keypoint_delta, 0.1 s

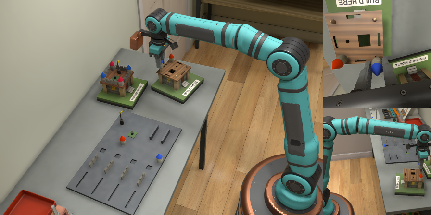R -53 1074 1342, 0 100 0, -43 0 -90, 22. Camera 1214, -3 71 70, 100 4 0

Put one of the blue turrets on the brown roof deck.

R501507500490499480509499520
